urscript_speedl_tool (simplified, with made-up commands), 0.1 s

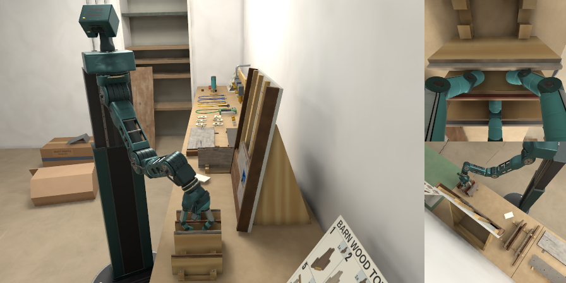R -65 636 923, 1 98 18, -86 -8 50, 36, tips 0 -27 153, 23 13 153, -23 13 152. Base. Camera 1589, -1 34 94, 100 2 0

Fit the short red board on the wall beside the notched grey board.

speedl(in_tool([-0.003, 0.006, 0.002, 0.00, 0.00, 0.00]), a=5)
rq_move(192)
set_thumb([0.000, 0.000, 0.000])
set_index([0.000, 0.000, 0.000])
set_middle([0.000, 0.000, 0.000])
set_base([0.000, 0.000, 0.00])
